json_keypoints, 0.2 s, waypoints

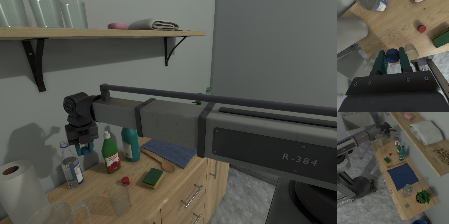R 731 160 248, 15 4 -99, -26 -96 -8, 30. Base. Camera 151 359 608, 59 -70 -39, -77 -63 -4
{"arm": {"points": [712.4, 155.1, 366.6, 737.4, 184.5, 250.2, 724.3, 136.1, 246.1]}, "base": [0.0, 0.0, 0.000]}

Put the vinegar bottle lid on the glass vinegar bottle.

{"arm": {"points": [709.0, 152.1, 369.1, 754.7, 170.6, 259.3, 744.3, 154.4, 254.0]}}
